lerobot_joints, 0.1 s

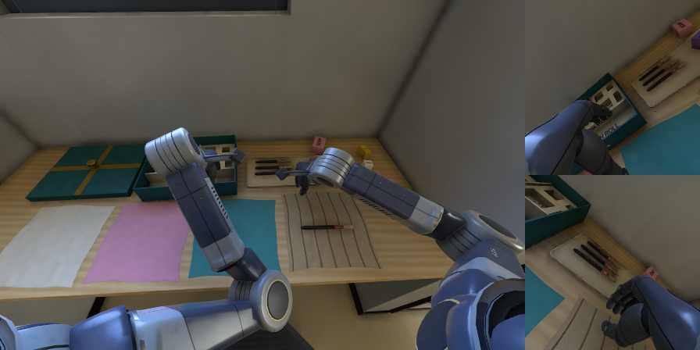R joints 48 65 -85 108 37 -80 55, 507 -152 909, -1 0 -100, 100 3 -1, 18, tips 14 30 124, 21 64 125, 4 64 126, -12 64 121, -27 66 109. L joints -60 55 56 113 -44 -97 -24, 482 113 989, 0 0 -100, -100 0 0, 96, tips 15 12 123, 21 -106 124, 4 -106 125, -13 -107 122, -28 -104 102. Torso joints 557. Base. Camera 112 -6 1417, 67 -3 -74, -5 -100 0
{"right_j1.pos": 47.5, "right_j2.pos": 64.9, "right_j3.pos": -85.1, "right_j4.pos": 108.0, "right_j5.pos": 37.1, "right_j6.pos": -80.3, "right_j7.pos": 54.7, "right_grip.pos": 19, "right_thumb_x.pos": 14.4, "right_thumb_y.pos": 30.4, "right_thumb_z.pos": 124.4, "right_index_x.pos": 20.7, "right_index_y.pos": 63.9, "right_index_z.pos": 125.0, "right_middle_x.pos": 4.1, "right_middle_y.pos": 63.8, "right_middle_z.pos": 125.6, "right_ring_x.pos": -12.2, "right_ring_y.pos": 64.5, "right_ring_z.pos": 121.4, "right_little_x.pos": -27.3, "right_little_y.pos": 66.5, "right_little_z.pos": 109.2, "left_j1.pos": -59.6, "left_j2.pos": 55.0, "left_j3.pos": 55.8, "left_j4.pos": 113.0, "left_j5.pos": -44.0, "left_j6.pos": -97.4, "left_j7.pos": -24.2, "left_grip.pos": 100, "left_thumb_x.pos": 15.0, "left_thumb_y.pos": 12.0, "left_thumb_z.pos": 123.1, "left_index_x.pos": 21.1, "left_index_y.pos": -105.7, "left_index_z.pos": 124.2, "left_middle_x.pos": 4.0, "left_middle_y.pos": -106.2, "left_middle_z.pos": 125.3, "left_ring_x.pos": -12.5, "left_ring_y.pos": -106.9, "left_ring_z.pos": 121.5, "left_little_x.pos": -28.1, "left_little_y.pos": -104.4, "left_little_z.pos": 102.2, "t1.pos": 556.7, "forward.pos": 0.0, "left.pos": 0.0, "turn_left.pos": 0.0}

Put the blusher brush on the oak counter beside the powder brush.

{"right_j1.pos": 39.7, "right_j2.pos": 66.4, "right_j3.pos": -82.6, "right_j4.pos": 99.4, "right_j5.pos": 36.9, "right_j6.pos": -79.0, "right_j7.pos": 55.6, "right_grip.pos": 19, "right_thumb_x.pos": 14.5, "right_thumb_y.pos": 30.2, "right_thumb_z.pos": 124.4, "right_index_x.pos": 20.6, "right_index_y.pos": 63.9, "right_index_z.pos": 125.0, "right_middle_x.pos": 4.1, "right_middle_y.pos": 63.9, "right_middle_z.pos": 125.6, "right_ring_x.pos": -12.2, "right_ring_y.pos": 64.8, "right_ring_z.pos": 121.4, "right_little_x.pos": -27.0, "right_little_y.pos": 66.2, "right_little_z.pos": 109.2, "left_j1.pos": -59.6, "left_j2.pos": 54.9, "left_j3.pos": 55.9, "left_j4.pos": 113.0, "left_j5.pos": -43.9, "left_j6.pos": -97.4, "left_j7.pos": -24.2, "left_grip.pos": 100, "left_thumb_x.pos": 15.0, "left_thumb_y.pos": 12.0, "left_thumb_z.pos": 123.1, "left_index_x.pos": 21.1, "left_index_y.pos": -105.7, "left_index_z.pos": 124.2, "left_middle_x.pos": 4.0, "left_middle_y.pos": -106.2, "left_middle_z.pos": 125.3, "left_ring_x.pos": -12.5, "left_ring_y.pos": -106.9, "left_ring_z.pos": 121.5, "left_little_x.pos": -28.1, "left_little_y.pos": -104.4, "left_little_z.pos": 102.2, "t1.pos": 557.0, "forward.pos": 0.0, "left.pos": 0.0, "turn_left.pos": 0.0}
